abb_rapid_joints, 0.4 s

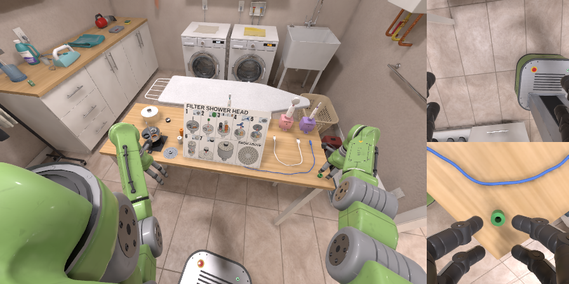R joints 17 49 14 27 145 108 159, 655 -369 924, 0 0 -100, 86 -51 0, 29, tips 18 -23 147, 18 23 147, -18 23 147, -18 -22 147. L joints 38 -39 84 69 63 -151 115, 345 402 987, 0 0 -100, 0 -100 0, 126, tips 18 74 147, 18 -74 147, -18 -74 147, -18 74 147. Torso joints 787. Base. Camera 107 24 1629, 60 20 -77, 32 -95 0
T_ROB_R: MoveAbsJ [16.7,48.8,13.6,26.9,145.2,108.3,159.0], vmax, fine, tool0;
T_ROB_R: g_MoveTo 29.2;
T_ROB_R: Set_thumb [18.4,-22.6,146.7];
T_ROB_R: Set_index [18.4,22.6,146.6];
T_ROB_R: Set_middle [-18.4,22.6,146.6];
T_ROB_R: Set_ring [-18.4,-22.5,146.6];
T_ROB_L: MoveAbsJ [37.8,-38.6,83.6,69.0,62.6,-150.9,114.7], vmax, fine, tool0;
T_ROB_L: g_MoveTo 126.1;
T_ROB_L: Set_thumb [18.4,74.0,146.6];
T_ROB_L: Set_index [18.4,-74.1,146.5];
T_ROB_L: Set_middle [-18.4,-74.1,146.5];
T_ROB_L: Set_ring [-18.4,74.1,146.5];
Set_torso [787.0];
Set_base [0.0,0.0,0.0];

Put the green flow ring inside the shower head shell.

T_ROB_R: MoveAbsJ [17.5,50.7,9.6,26.0,147.3,104.0,160.3], vmax, fine, tool0;
T_ROB_R: g_MoveTo 29.4;
T_ROB_R: Set_index [18.4,23.3,147.0];
T_ROB_R: Set_middle [-18.4,23.3,147.0];
T_ROB_R: Set_ring [-18.4,-23.2,147.0];
